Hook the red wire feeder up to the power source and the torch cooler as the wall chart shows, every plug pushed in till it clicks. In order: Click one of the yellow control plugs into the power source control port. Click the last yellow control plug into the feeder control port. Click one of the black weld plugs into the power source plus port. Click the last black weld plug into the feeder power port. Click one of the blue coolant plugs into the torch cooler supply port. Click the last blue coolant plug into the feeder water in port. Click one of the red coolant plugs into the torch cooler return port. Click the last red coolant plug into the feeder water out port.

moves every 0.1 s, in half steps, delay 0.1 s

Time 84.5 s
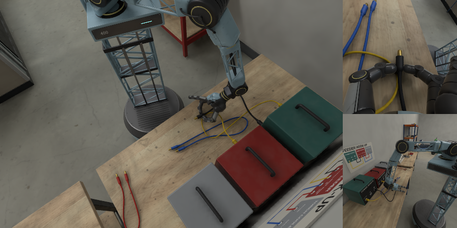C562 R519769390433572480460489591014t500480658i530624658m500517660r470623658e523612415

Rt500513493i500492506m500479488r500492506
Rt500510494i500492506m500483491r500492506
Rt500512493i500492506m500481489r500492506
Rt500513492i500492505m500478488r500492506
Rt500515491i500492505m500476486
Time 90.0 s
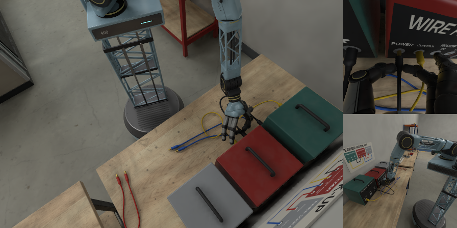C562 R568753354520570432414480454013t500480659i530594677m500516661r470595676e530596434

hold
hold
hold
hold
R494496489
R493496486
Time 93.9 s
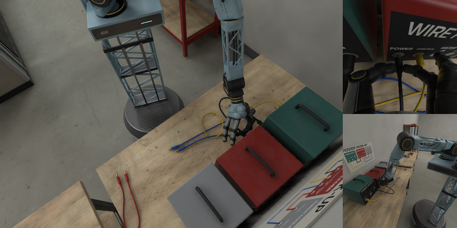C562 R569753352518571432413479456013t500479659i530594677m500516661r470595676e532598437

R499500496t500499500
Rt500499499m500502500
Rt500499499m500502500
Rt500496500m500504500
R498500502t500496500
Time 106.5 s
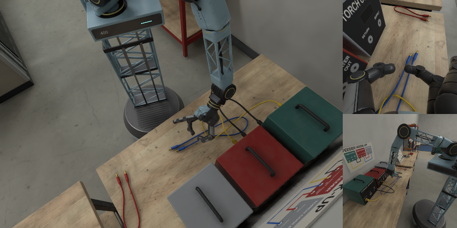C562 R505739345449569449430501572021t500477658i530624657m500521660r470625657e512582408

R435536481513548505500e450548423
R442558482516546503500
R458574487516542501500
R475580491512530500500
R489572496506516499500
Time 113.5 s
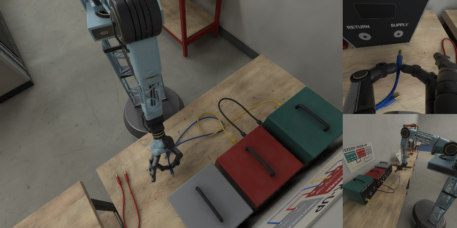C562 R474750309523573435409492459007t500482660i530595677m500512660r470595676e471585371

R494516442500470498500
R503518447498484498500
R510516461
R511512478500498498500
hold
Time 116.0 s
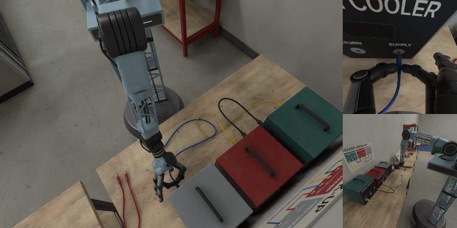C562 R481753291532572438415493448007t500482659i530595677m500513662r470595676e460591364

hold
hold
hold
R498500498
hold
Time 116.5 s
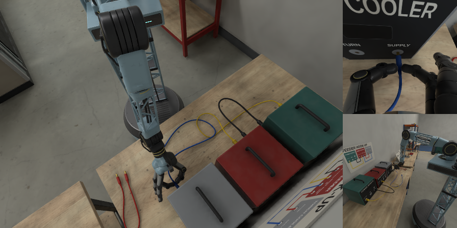C562 R480752291531572438414493450007t500483658i530595677m500513662r470595676e462591365

Rt500516490m500476483
hold
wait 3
R500502498
R503502496
R506502493
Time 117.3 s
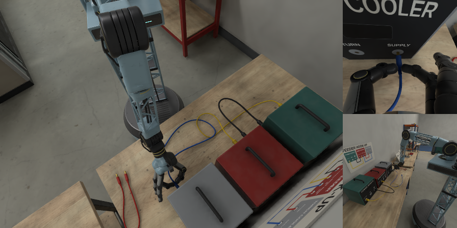C562 R480753291531572438414493450007t500483658i530595677m500513662r470595676e462591365

R506500489
R509500487
R509500487
R506498489
R507498487
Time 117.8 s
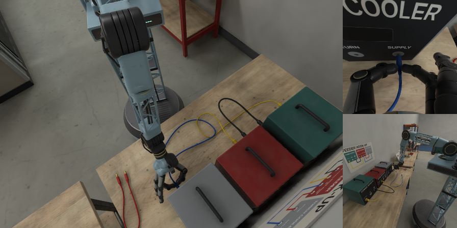C562 R482753290531572438414493450007t500483658i530595677m500513662r470595676e462592365

R509498486
R509498484t500515491m500475482
R512498480
R512500480
hold
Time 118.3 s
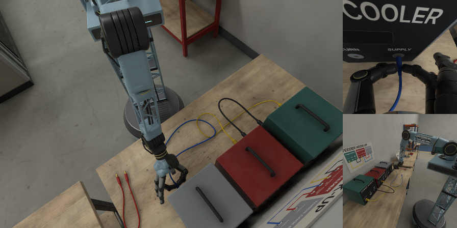C562 R482753288530572438414493450007t500483658i530595677m500514662r470595676e462592365

hold
R504500493
R498500498
R498500498
hold
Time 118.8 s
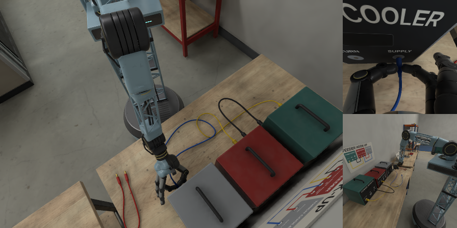C562 R483753288531572438414493450007t500483658i530595677m500513662r470595676e462592364

hold
R500500498t500508496m500486492
R500500500t500500499m500499500
Rt500499500m500501500
hold
Rt500499500m500502500
R498500502t500498500m500502500
R494502507500498500500t500494500i500502499m500506500r500502499
R491502513500496500500i500516491m500505499r500515492
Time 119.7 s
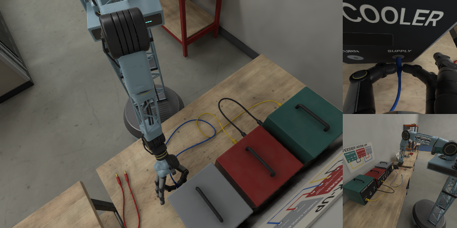C562 R483753288531572438414493450011t500481658i530595677m500515662r470595676e462592364

R489502516500494500500t500498500i500519489r500517491
R486502518500492500500t500501499i500519488m500501498r500516490
R489504516i500515489r500515489
R492502511500496500500i500512491m500499499r500513490
R497502505t500501500r500510492
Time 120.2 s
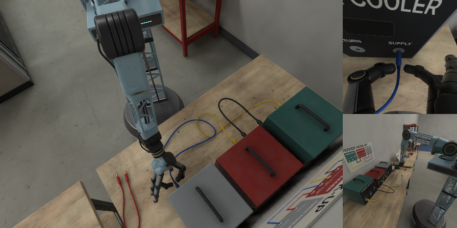C562 R480754292533572439416493446017t500478657i530618662m500519660r470616663e459591363

R498500502500498500500i500504496
Rr500503498
Ri500501499
hold
hold
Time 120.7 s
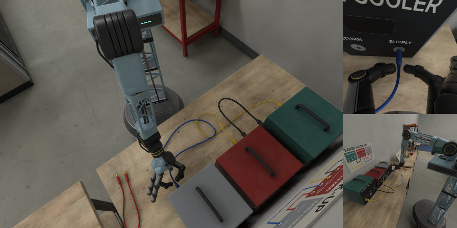C562 R480754292534572439417493445016t500479658i530625657m500519660r470625656e458591363

R500502502t500503500m500497500
Rt500505500m500495500
R502502502m500495500
Rt500504500m500495500
Rt500503500m500495500
Rt500503500m500495500
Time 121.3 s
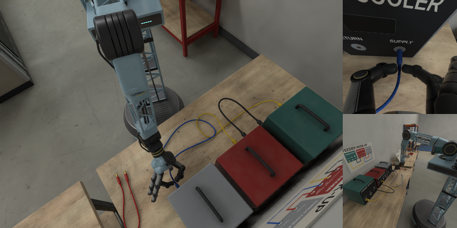C562 R480754293534572439417493445007t500484658i530625657m500513660r470625657e458592363

Rt500504500m500495500
Rt500501500m500498500
Rt500505497i500497502m500491495r500498501
Rt500510493i500493506m500483489r500495504
R500500498t500514491i500493506m500477484r500493506
R501500496i500492506r500492506
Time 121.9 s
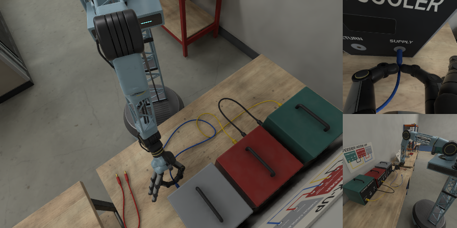C562 R480754293534572439417493445002t500485658i530622659m500510661r470622659e458592363

R503500495t500514491i500492506r500492506e506504501
R506500493i500492506r500492506e508506502
R506500489i500492505r500492505e508506502
R509500487i500492505r500492505e504504501
R511500486i500492505m500476484r500492505
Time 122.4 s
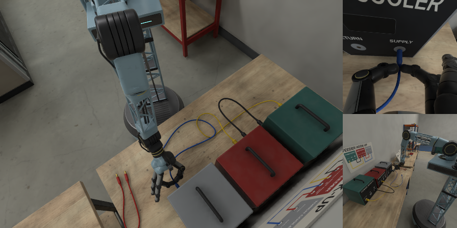C562 R480754293534572439417493445002t500486658i530610668m500511661r470611668e459592363

R514500482i500492505r500492505
R514498480i500493504r500492505
R514500480
R514498480
R516500481
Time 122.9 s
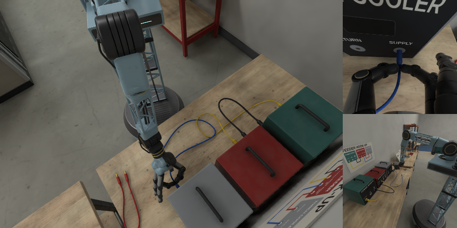C562 R480754291534572440417493445002t500486658i530599675m500511661r470599675e459592363

Ri500498501r500500499
R514500482
hold
Rr500497501
hold
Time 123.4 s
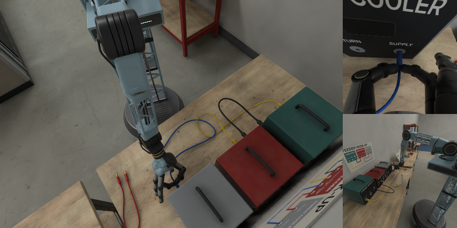C562 R481754291534572440417493445002t500485658i530597676m500511661r470597675e459592363

R508500489
R502498498
R499500504
R499500504
hold
R498500502
hold
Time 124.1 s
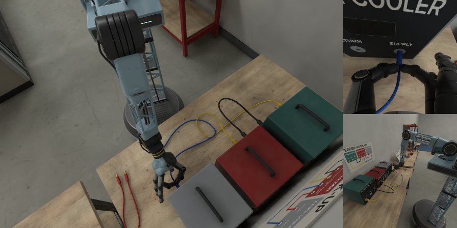C562 R481754291534572439417493445002t500485659i530597676m500510661r470595676e459592363

Rt500515491
Rt500510493i500507496m500484488r500508496
Rt500500497i500519488m500499495r500520489
R498498502t500493499i500520487m500509498r500522487
R500498502t500491500i500516489m500512499r500520487
Ri500513490r500513489
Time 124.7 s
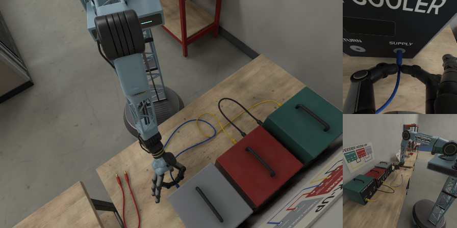C562 R480754291534572439417493445008t500482657i530614665m500513658r470614665e459592363

Rt500496500m500505501r500508493
R500496502
R497488504
R492474511
R488460520500502500500
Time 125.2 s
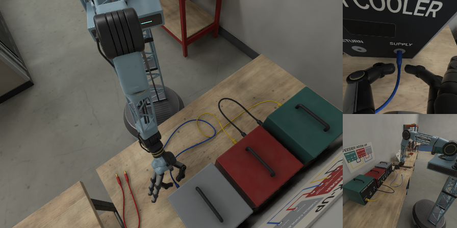C562 R480752292534572439417493445021t500477657i530625657m500521660r470624657e459591364

R478448540496512497500e524450523
R469448561491526496500e548452534
R469462573489540496500e569472541
R469480571488548498500
R472496566490552500500
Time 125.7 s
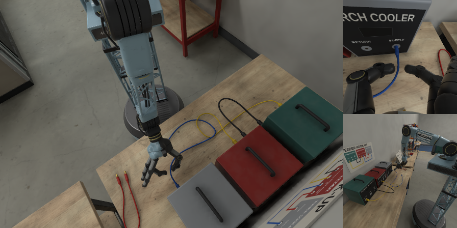C562 R474741305523568430408493463021t500477657i530625657m500521660r470624657e465580369

R473504562491554502500
R475508562495556503500
R475510560497558504500e580512549
R478510559502556502500e574510550
R478512559504556503500e562506545
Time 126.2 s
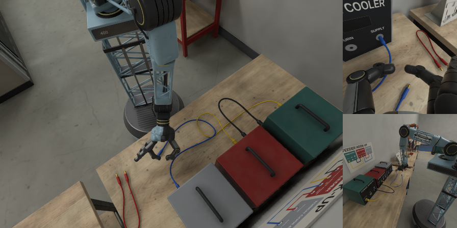C562 R466742319488564424401491508021t500477657i530625657m500521660r470624657e484582379

R476518558505556503500
R476528558508556502500
R479544555513554498500
R482558549515550495500
R487570534511536496500
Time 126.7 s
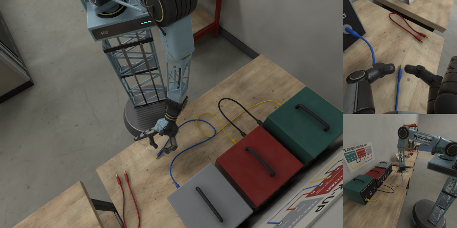C562 R460748334457569441414489550021t500477657i530625657m500521660r470624657e494585386

R492570519507520497500
R498554510
R500532502
R500514500
hold
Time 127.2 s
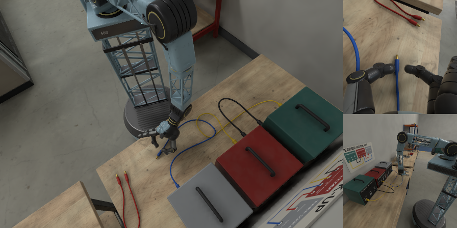C562 R458761338451571450421488560021t500477657i530625657m500521660r470624657e493596382

R500502500
hold
hold
R504514501500504500500
R508528502500506500500
R506538501
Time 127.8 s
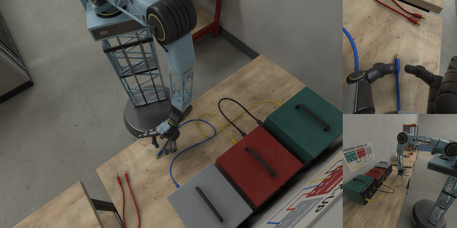C562 R459764338451572451422488561021t500477657i530625657m500521660r470624657e493597382

R504534499
R500526500
R500516500
hold
R500504500
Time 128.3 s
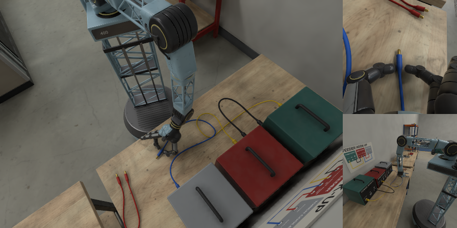C562 R459770338450572451423488562021t500477657i530625657m500521660r470624657e494605381

hold
Rt500500501r500500501
hold
hold
Rt500503501m500497501
Rt500505500m500495500
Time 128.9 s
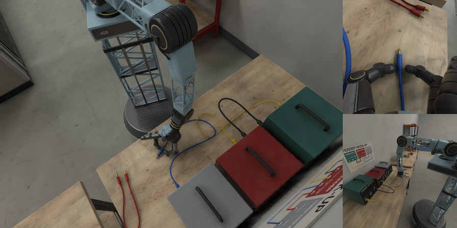C562 R459770338450572451423488562021t500477657i530625657m500521660r470624657e494605381

Rm500495500r500501499
Rt500504500m500495500
Rt500503500m500495500
Rt500503500m500495500
Rt500501499m500496498
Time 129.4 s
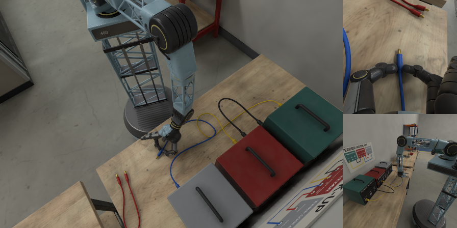C562 R459770338450572451423488562010t500482658i530625657m500515660r470624658e493605381

Rt500506496i500496503m500488493r500497502
Rt500511493i500493506m500481488r500493506
Rt500512492i500493506m500479486r500490508
Rt500514492i500492506m500478486r500489508
Ri500492506r500489508
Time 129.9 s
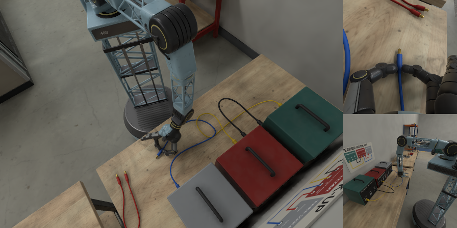C562 R459770338450572452423487562008t500482658i530619662m500514660r470621661e493605381

R501502496498500498500i500492506r500490508
Ri500492505
Ri500492505r500492506
R501498496
R500474498t500514491i500493504e506474509
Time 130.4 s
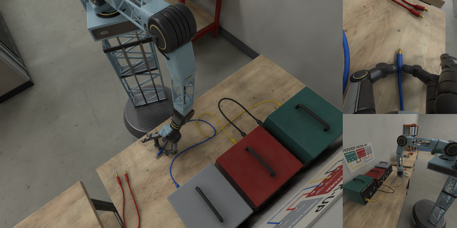C562 R459770338449572453423485562008t500482658i530607670m500514660r470616665e493604380

R500446500e507446516
R502414502495492497500e504416521
R510398502496482497500t500511493i500496502m500482490r500499501e501400527
R528400504497472495500t500508496i500495502m500488494r500498501
R550414506497466495500t500508495i500496501m500487493r500499500
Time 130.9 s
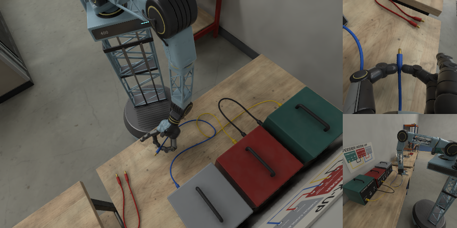C562 R460755339453572449419489558008t500482658i530600674m500514660r470607671e494590384

R572440508497462495500i500497501m500488494
R586464509497458495500t500509494i500498501m500486492r500498501
R588486508497456495500t500510494m500484491r500495503
R588496508497456493500t500512493m500482489
R588500510498454491500t500513492m500480487
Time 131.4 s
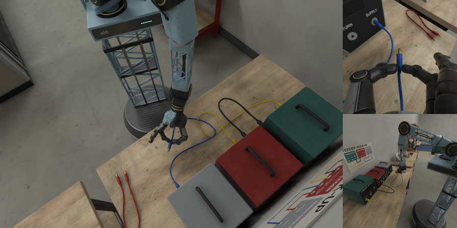C562 R478741340476572435404493528008t500482658i530595676m500514660r470604672e496575392

R588500510498454491500t500514491m500478486
R586500507500454492500e496500497
R588502508502454492500
R590500508502454492500
R590500508500454492500
